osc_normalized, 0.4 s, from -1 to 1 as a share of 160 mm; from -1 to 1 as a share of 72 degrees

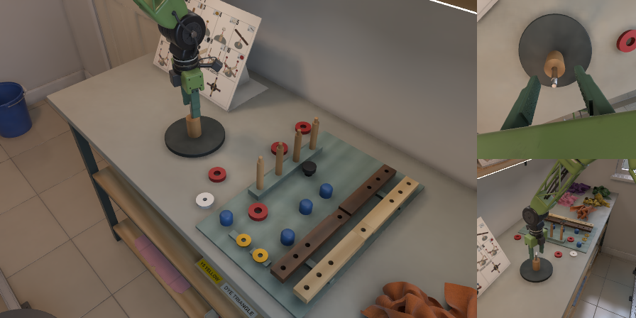R 782 218 109, 0 0 -100, 10 -100 0, 58. Base. Camera 596 -678 773, 24 68 -69, 93 -35 -2

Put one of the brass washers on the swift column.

[0.007, -0.292, 0.459, 0.003, -0.004, -0.076, 0.12, 0.000, 0.000, 0.000]
